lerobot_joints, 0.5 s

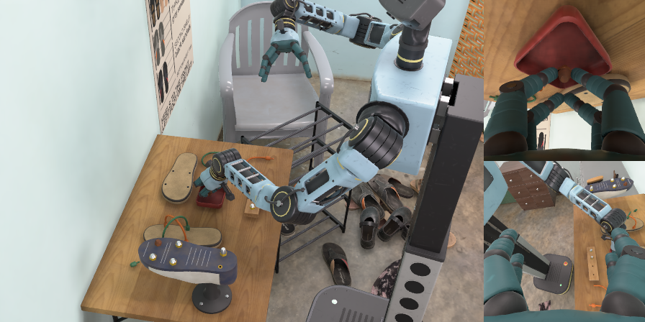R joints 48 51 -35 108 -55 88 -135, 389 -103 418, -30 80 -51, 95 24 -19, 112, tips 19 -66 131, 19 66 131, -19 66 131, -19 -66 131. L joints 32 13 -50 66 -151 51 97, 580 57 37, 44 -26 -86, 51 86 0, 14, tips 18 15 131, 19 -15 131, -19 -8 128, -19 7 129. Torso joints 866. Base. Camera -13 1266 1341, 27 -70 -66, -93 -37 0
{"right_j1.pos": 48.0, "right_j2.pos": 50.9, "right_j3.pos": -34.5, "right_j4.pos": 108.3, "right_j5.pos": -55.5, "right_j6.pos": 87.8, "right_j7.pos": -135.1, "right_grip.pos": 100, "right_thumb_x.pos": 18.6, "right_thumb_y.pos": -65.9, "right_thumb_z.pos": 131.2, "right_index_x.pos": 18.6, "right_index_y.pos": 65.7, "right_index_z.pos": 131.2, "right_middle_x.pos": -18.6, "right_middle_y.pos": 65.7, "right_middle_z.pos": 131.2, "right_ring_x.pos": -18.6, "right_ring_y.pos": -65.7, "right_ring_z.pos": 131.2, "left_j1.pos": 32.5, "left_j2.pos": 13.4, "left_j3.pos": -49.6, "left_j4.pos": 66.2, "left_j5.pos": -151.1, "left_j6.pos": 50.7, "left_j7.pos": 97.0, "left_grip.pos": 12, "left_thumb_x.pos": 18.2, "left_thumb_y.pos": 14.9, "left_thumb_z.pos": 130.7, "left_index_x.pos": 18.6, "left_index_y.pos": -15.1, "left_index_z.pos": 131.2, "left_middle_x.pos": -18.6, "left_middle_y.pos": -7.6, "left_middle_z.pos": 128.4, "left_ring_x.pos": -18.6, "left_ring_y.pos": 7.1, "left_ring_z.pos": 128.6, "t1.pos": 866.2, "forward.pos": 0.0, "left.pos": 0.0, "turn_left.pos": 0.0}

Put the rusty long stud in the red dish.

{"right_j1.pos": 48.0, "right_j2.pos": 50.9, "right_j3.pos": -34.5, "right_j4.pos": 108.3, "right_j5.pos": -55.5, "right_j6.pos": 87.8, "right_j7.pos": -135.1, "right_grip.pos": 100, "right_thumb_x.pos": 18.6, "right_thumb_y.pos": -65.8, "right_thumb_z.pos": 131.2, "right_index_x.pos": 18.6, "right_index_y.pos": 65.7, "right_index_z.pos": 131.2, "right_middle_x.pos": -18.6, "right_middle_y.pos": 65.7, "right_middle_z.pos": 131.2, "right_ring_x.pos": -18.6, "right_ring_y.pos": -65.7, "right_ring_z.pos": 131.2, "left_j1.pos": 32.5, "left_j2.pos": 13.0, "left_j3.pos": -49.7, "left_j4.pos": 65.4, "left_j5.pos": -151.4, "left_j6.pos": 50.1, "left_j7.pos": 97.1, "left_grip.pos": 0, "left_thumb_x.pos": 18.2, "left_thumb_y.pos": 12.9, "left_thumb_z.pos": 130.7, "left_index_x.pos": 18.6, "left_index_y.pos": -10.1, "left_index_z.pos": 130.2, "left_middle_x.pos": -18.6, "left_middle_y.pos": -7.5, "left_middle_z.pos": 128.3, "left_ring_x.pos": -18.6, "left_ring_y.pos": 6.9, "left_ring_z.pos": 128.5, "t1.pos": 866.2, "forward.pos": 0.0, "left.pos": -0.1, "turn_left.pos": 0.0}
